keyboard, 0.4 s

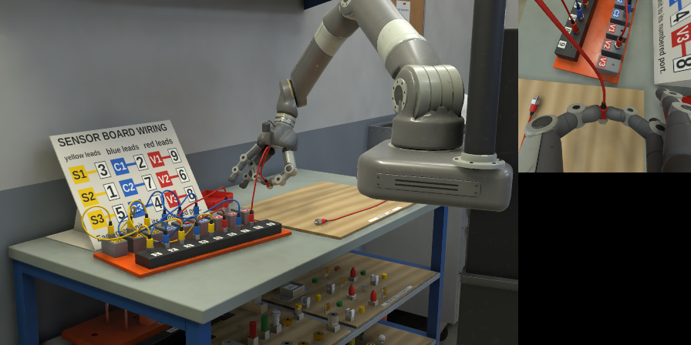R 24 406 1838, -27 88 -38, -83 -2 56, 6, tips 0 -18 157, 30 95 176, 0 12 160, -30 95 176. Base. Camera 506, 0 20 98, 100 -1 0

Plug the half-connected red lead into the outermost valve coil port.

> a63 r27 s66 k21 e5 j14 x6 thumb 0 1 0
